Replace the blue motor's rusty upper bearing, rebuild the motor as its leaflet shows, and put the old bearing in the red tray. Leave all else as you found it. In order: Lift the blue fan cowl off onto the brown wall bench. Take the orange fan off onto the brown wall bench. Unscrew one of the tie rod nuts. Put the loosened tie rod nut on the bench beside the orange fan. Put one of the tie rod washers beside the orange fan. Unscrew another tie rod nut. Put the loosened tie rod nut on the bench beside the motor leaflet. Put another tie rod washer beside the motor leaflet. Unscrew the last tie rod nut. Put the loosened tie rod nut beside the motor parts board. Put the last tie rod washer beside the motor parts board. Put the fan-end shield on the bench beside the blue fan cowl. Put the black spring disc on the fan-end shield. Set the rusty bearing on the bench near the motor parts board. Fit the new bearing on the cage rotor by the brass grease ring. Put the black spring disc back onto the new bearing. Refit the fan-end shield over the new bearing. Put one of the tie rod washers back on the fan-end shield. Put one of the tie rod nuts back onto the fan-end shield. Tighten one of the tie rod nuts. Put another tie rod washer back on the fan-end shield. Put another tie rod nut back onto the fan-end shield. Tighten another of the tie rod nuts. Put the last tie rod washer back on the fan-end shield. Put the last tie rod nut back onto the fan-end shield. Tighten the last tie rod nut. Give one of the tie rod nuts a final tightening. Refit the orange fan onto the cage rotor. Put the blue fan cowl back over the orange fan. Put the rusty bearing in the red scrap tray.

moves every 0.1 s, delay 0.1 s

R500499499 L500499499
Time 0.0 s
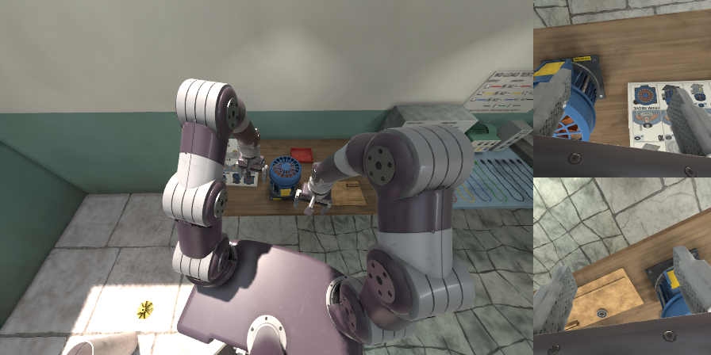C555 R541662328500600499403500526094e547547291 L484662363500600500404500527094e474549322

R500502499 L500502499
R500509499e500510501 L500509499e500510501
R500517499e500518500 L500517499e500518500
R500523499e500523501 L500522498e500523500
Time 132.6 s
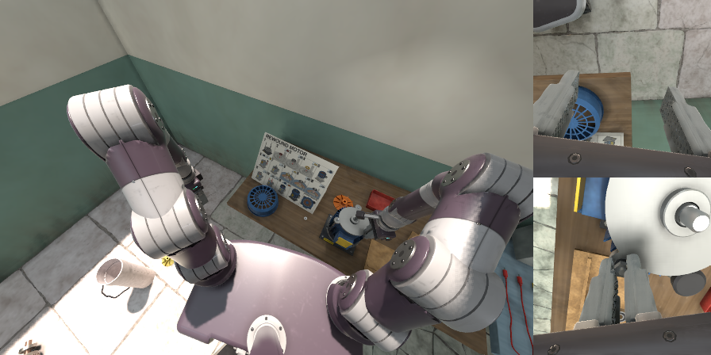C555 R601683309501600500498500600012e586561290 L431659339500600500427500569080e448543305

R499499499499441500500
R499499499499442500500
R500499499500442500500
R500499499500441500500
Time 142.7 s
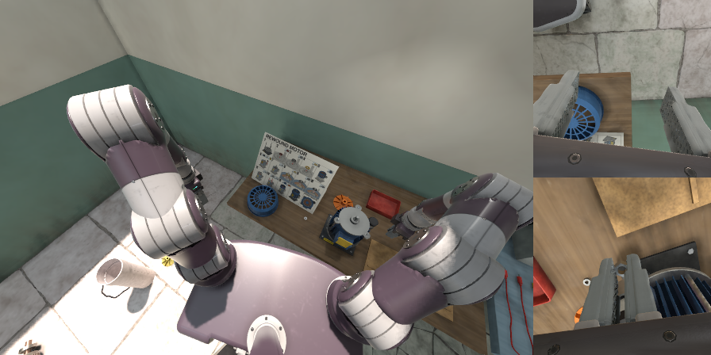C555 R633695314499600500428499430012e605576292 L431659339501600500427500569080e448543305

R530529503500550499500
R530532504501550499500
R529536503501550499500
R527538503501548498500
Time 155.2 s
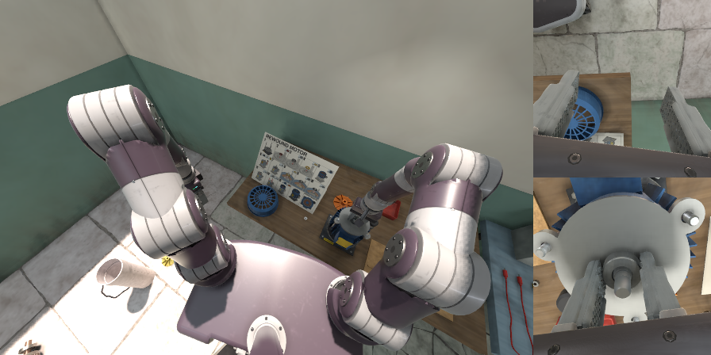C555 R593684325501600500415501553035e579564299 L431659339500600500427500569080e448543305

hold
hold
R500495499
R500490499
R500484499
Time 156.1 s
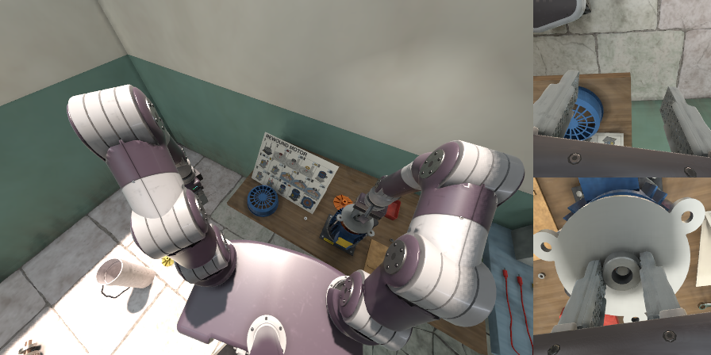C555 R593675324501600500415501553035e577558294 L431659339500600500427500569080e448543305

R498471501
R489476505500497501500
R477482510500494501500
R462490516500492500500
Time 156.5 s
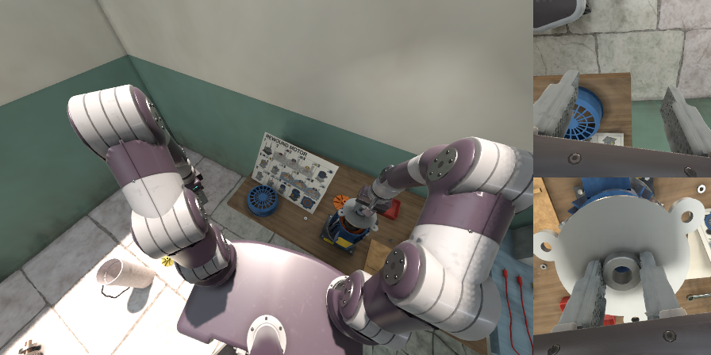C555 R589664326500600500413500550035e573551289 L431659339500600500427500569080e448543305

R451497521501489500500
R445504524501486500500
R443508524500485501500
R444512524500484501500
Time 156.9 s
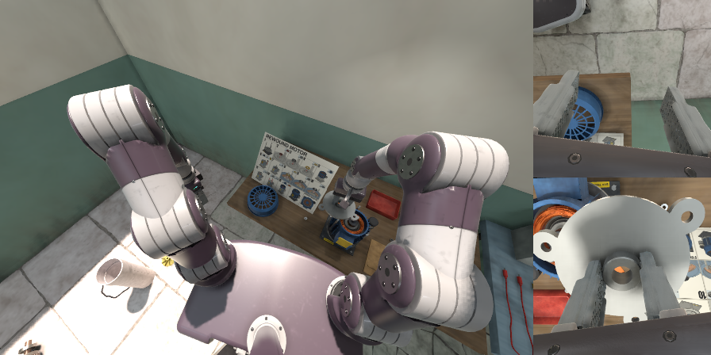C555 R569664335502600500406502534035e563551293 L431659339500600500427500569080e448543305

R444514524501484501500
R444516524501483502500
R445518523501482502500
R446519523501482501500
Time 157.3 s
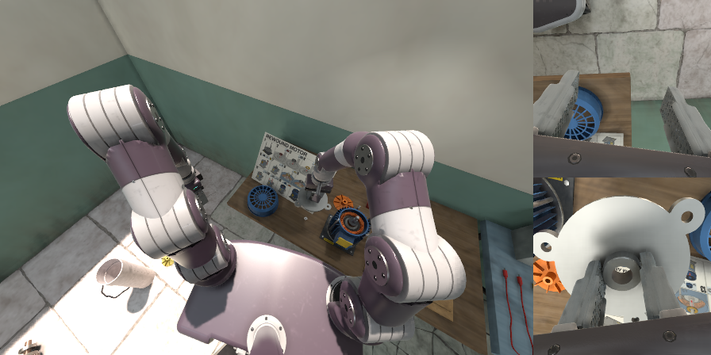C555 R546671345501600499401501510035e551558302 L431659339500600500427500569080e448543305

R446521523501482501500
R447522523500482501500
R447524523501483501500
R448526522501484501500
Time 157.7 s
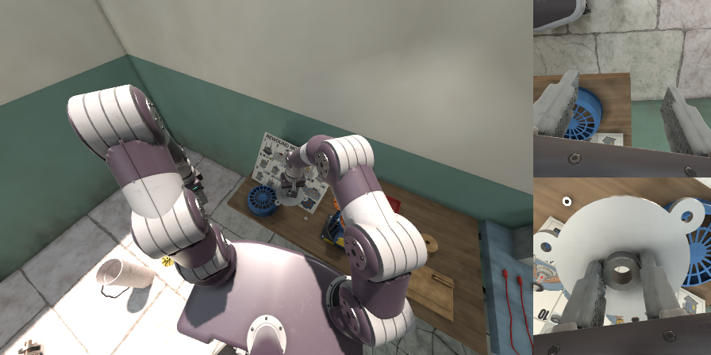C555 R523680355501600499401501484035e538569311 L431659339500600500427500569080e448543305

R450528521501484501500
R453531520501486501500
R457533518501488501500
R468533513501490501500
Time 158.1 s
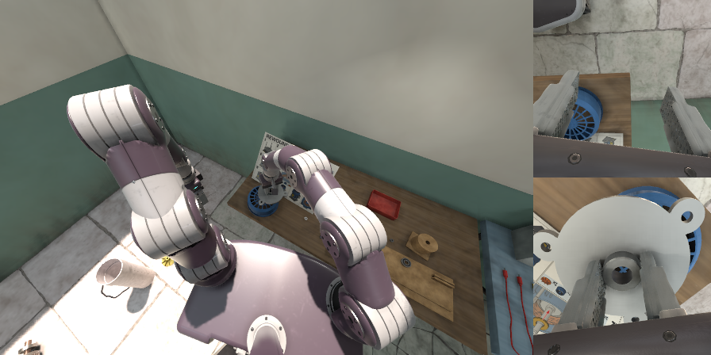C555 R502693364501600499407500463035e525587317 L431659339500600500427500569080e449543305

R480530508502493501500
R491524504502496501500
R498518501
R500511499
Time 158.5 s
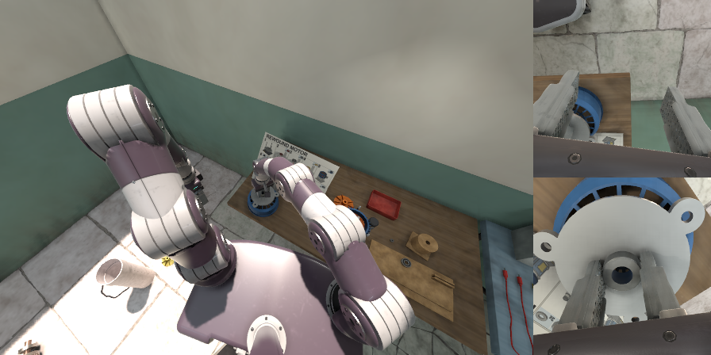C555 R494705368500600500411500455035e519604320 L432659339500600500427500569080e449543304

R501507498
R501503499500500500500
hold
hold
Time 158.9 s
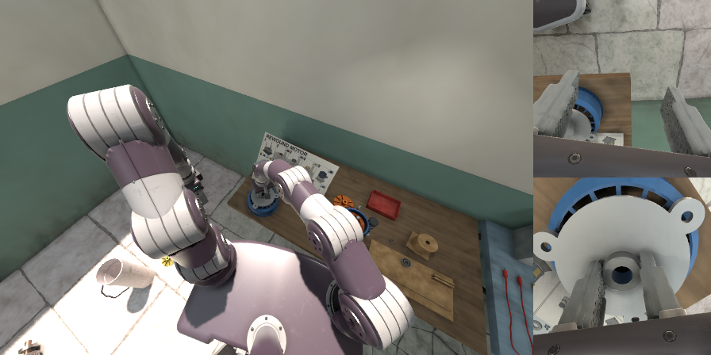C555 R494708368500600500411500455035e519607320 L432659339500600500427500569080e449543305

hold
R501498499
hold
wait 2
R500499499500500500517
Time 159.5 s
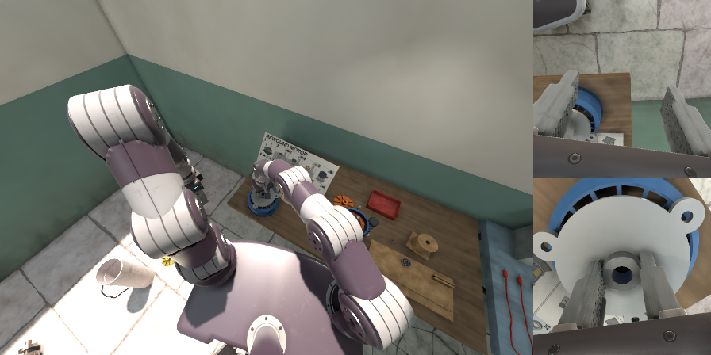C555 R494708368500600500411500455035e519607320 L432659339500600500427500569080e449543305

hold
hold
hold
R501496498
R501486498
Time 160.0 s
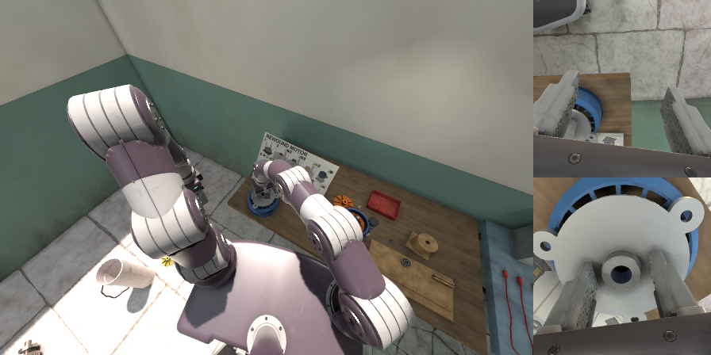C555 R494708368500600500411500455052e519607320 L432659339500600500427500569080e449543305

R505476497
R515470493
R527467488
R540467481
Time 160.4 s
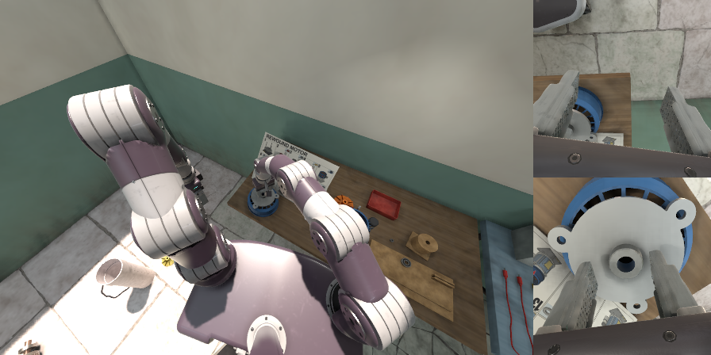C555 R497700367500600500411500455052e521598319 L432659339500600500427500569080e449543305

R549469477
R554473474
R556476473
R558478473
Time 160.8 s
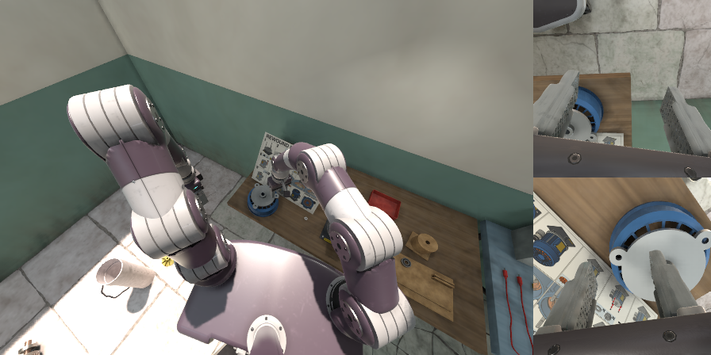C555 R516687358500600501411500455052e532578315 L432659339500600500427500569080e449543305

R558481474
R558483473
R559484472
R559485472
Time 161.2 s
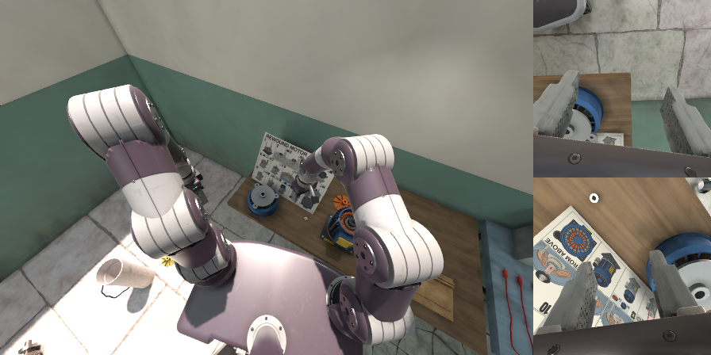C555 R540679348499600501411500455052e546565308 L431659339501600500427500569080e448543305

R559487472
R560488473
R560490472
R559493472
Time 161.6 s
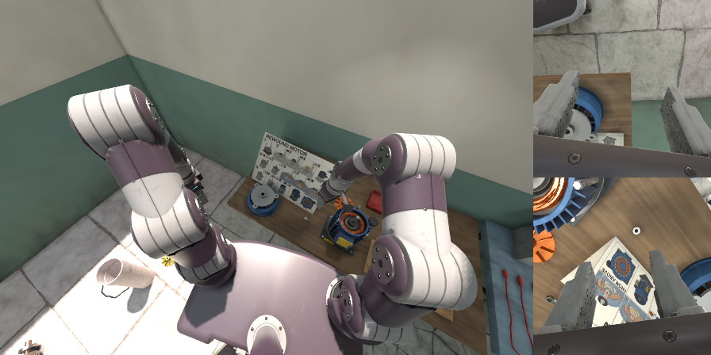C555 R565674337499600501411499455052e561558300 L431659339501600500427500569080e448543305

R556496473
R547500477
R535505483
R522511490
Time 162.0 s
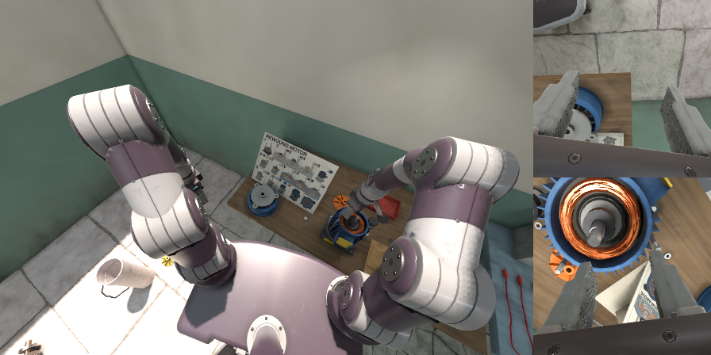C555 R587672327499600501411499455052e573556294 L431659339500600500427500569080e448543305

R511516494
R504520497
R501518499
R501509499
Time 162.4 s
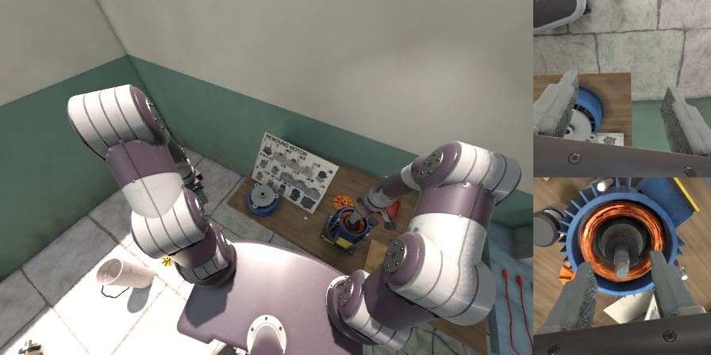C555 R593679325500600500411499455052e578560296 L431659339500600500427500569080e448543305

hold
R500499499
hold
R500502499
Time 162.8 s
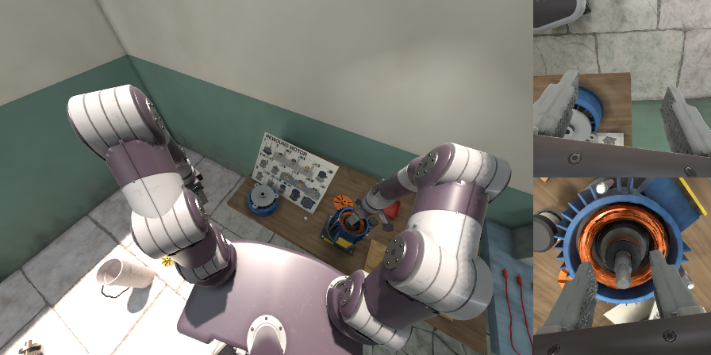C555 R593681325500600500411500455052e578562297 L431659339500600500427500569080e448543305

R500507499
R500511499
R499511499
R499508498
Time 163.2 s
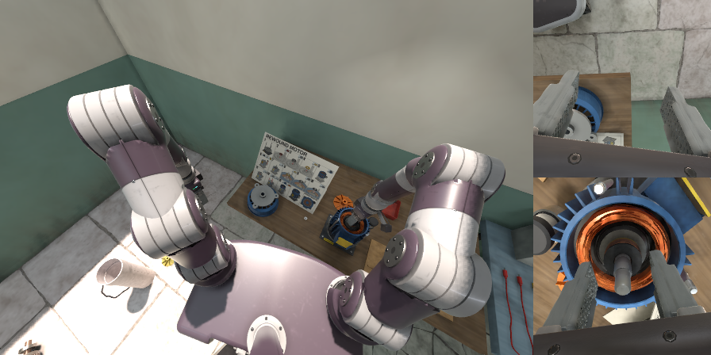C555 R593684325500600500411500455052e579564298 L431659339500600500427500569080e448543305

R500506498
R500504499
R500502499
hold
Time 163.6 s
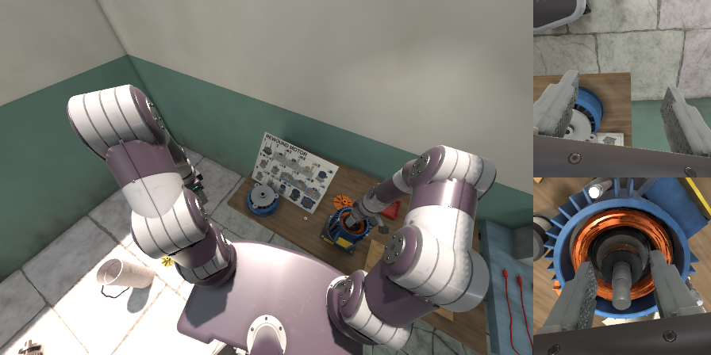C555 R593687324500600500411500455052e580566300 L431659339500600500427500569080e448543305

hold
R500499499500500500479
hold
hold
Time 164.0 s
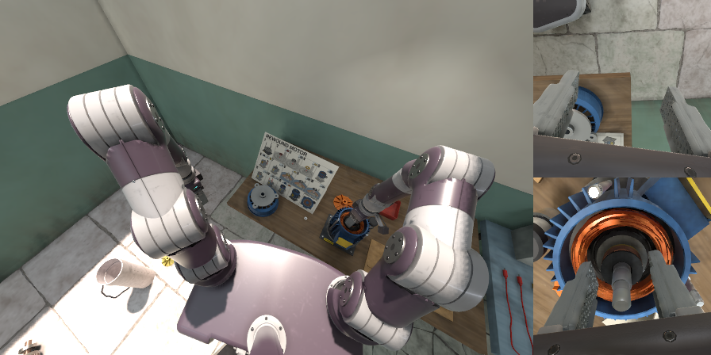C555 R593687324500600500411500455038e580566300 L431659339500600500427500569080e448543305

hold
hold
R500499499500500500491
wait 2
R500492499
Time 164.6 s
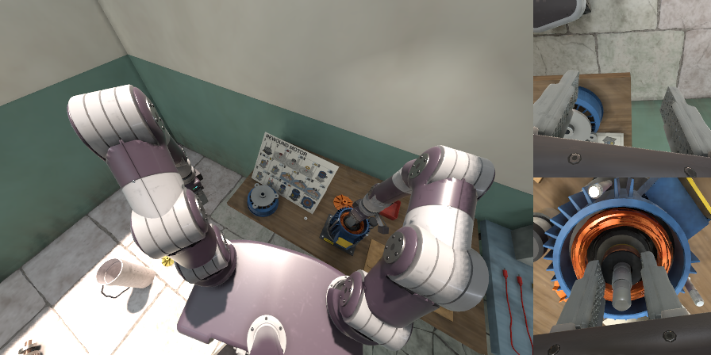C555 R593687324500600500411500455037e580566300 L431659339500600500427500569080e448543305

R500485499
R500482499
R500481499
R500478499500500500500
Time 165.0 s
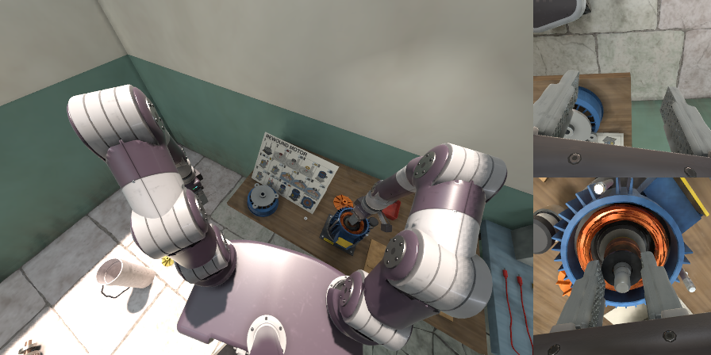C555 R593682325500600500411500455037e579563298 L431659339500600500427500569080e448543305

R499475499
R494478501
R487483505
R473489511
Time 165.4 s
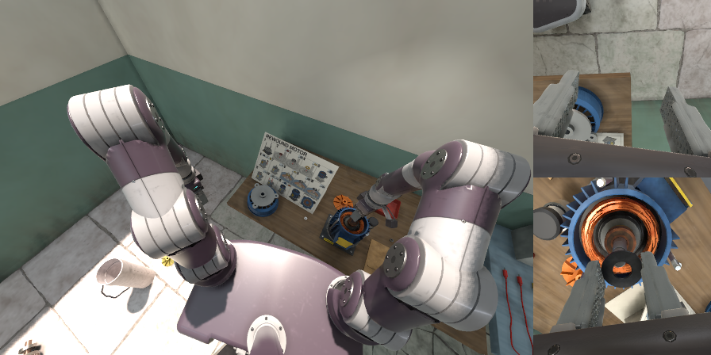C555 R591672325500600500411500455037e575556293 L431659339500600500427500569080e448543305

R460494517
R450500522
R444504524
R442507525
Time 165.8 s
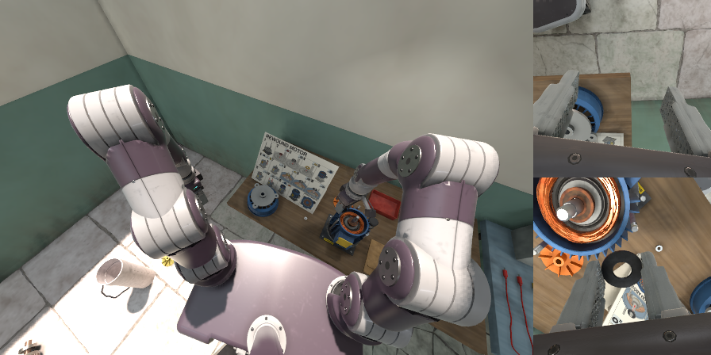C555 R574671333501600499411501455037e566555296 L431659339500600500427500569080e448543305

R441508525
R442510525
R442512525
R443514525
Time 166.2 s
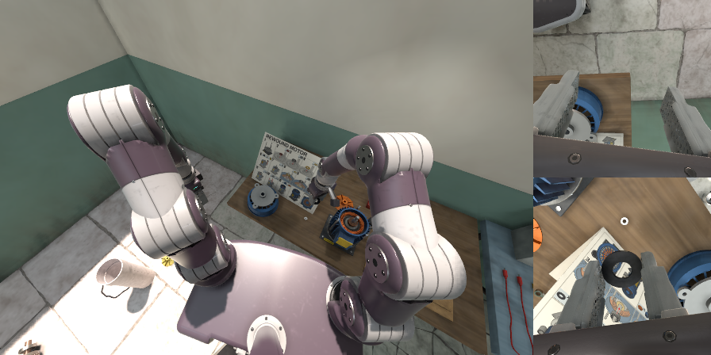C555 R549675344502600499411501455037e553560303 L431659339500600500427500569080e448543305

R443515525
R443516524
R444517524
R445520523
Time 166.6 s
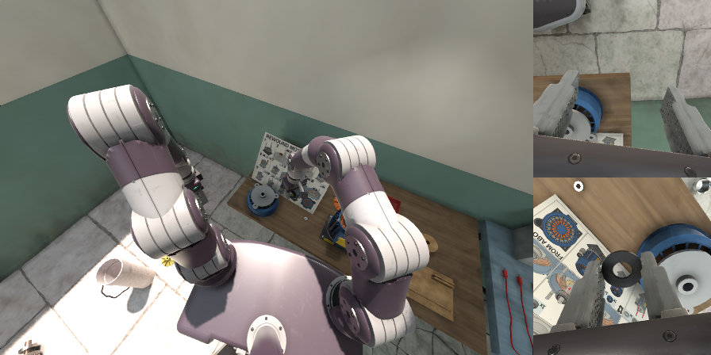C555 R525681354502600499411501455037e539570311 L431659339500600500427500569080e449543305

R446523523
R449526522
R453528521
R465530515
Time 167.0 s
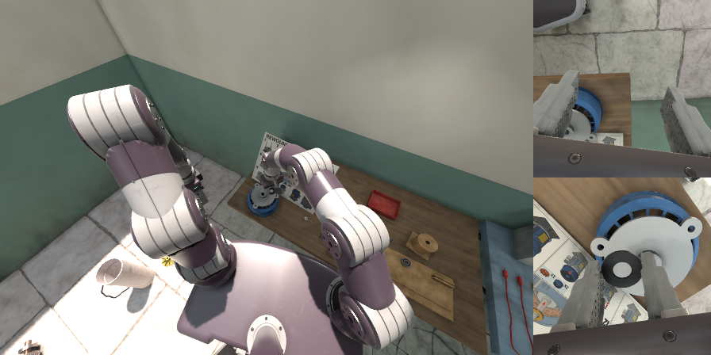C555 R503691364502600499411501455037e525586317 L431659339500600500427500569080e449543305

R478529509
R490524504
R497519501
R500514500
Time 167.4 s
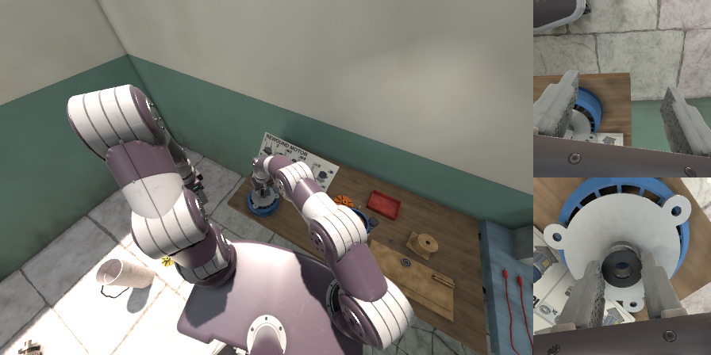C555 R494702368501600499411500455037e519602320 L432659339500600500427500569080e449543304

R501509499
R501504499
hold
hold
R501499499
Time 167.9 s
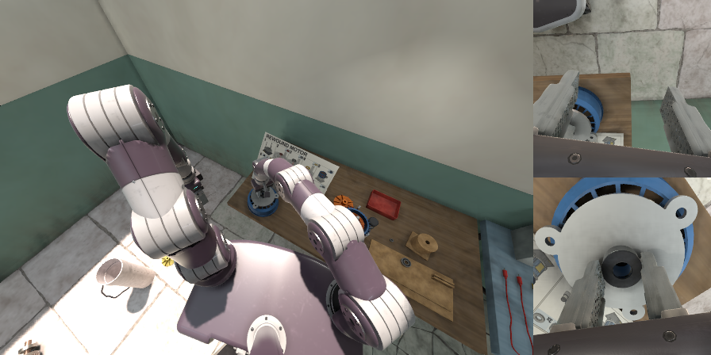C555 R494706368500600500411500455037e519605320 L431659339500600500427500569080e449543305

hold
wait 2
R501499499500500500514
R500499499500500500507
hold
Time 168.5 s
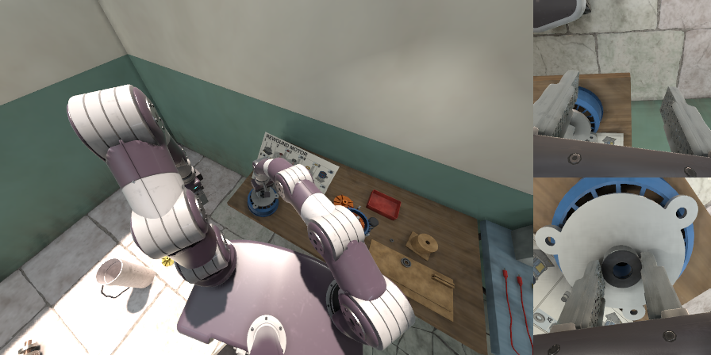C555 R494706368501600500411500455040e519605320 L432659339500600500427500569080e449543305

hold
hold
R503491498501501500500
R506481496501502500508
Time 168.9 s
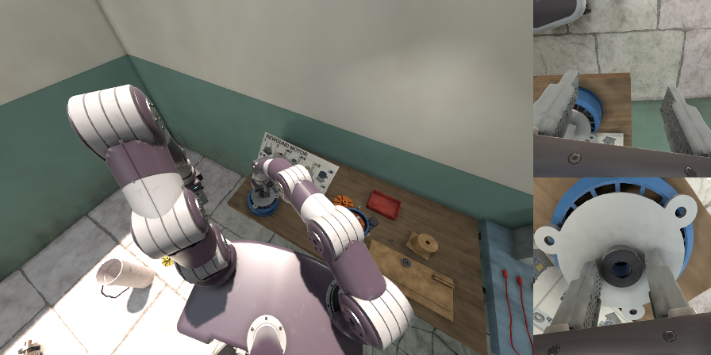C555 R494705368501600500411500455044e519605320 L432659339500600500427500569080e449543305

R516471492500505500500
R528466486500508500500
R540466481500511500500
R548468478499513500500
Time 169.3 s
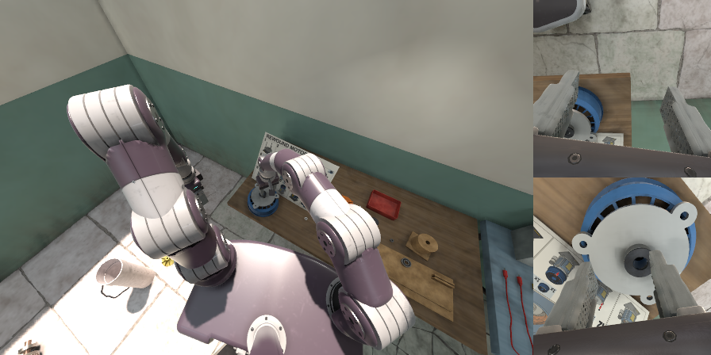C555 R502693364500600501407501463052e523592318 L432659339501600500427500569080e449543305

R553471476499515500500
R554474475499517500500
R555477474499517499500
R556479474499518499500
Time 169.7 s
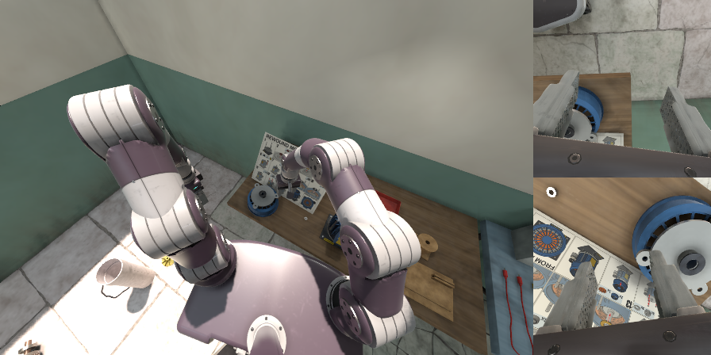C555 R524682355499600501401499486052e535573312 L431659339500600500427500569080e448543305

R556481473499518499500
R557482473499519499500
R558484473499519500500
R558486473499518500500
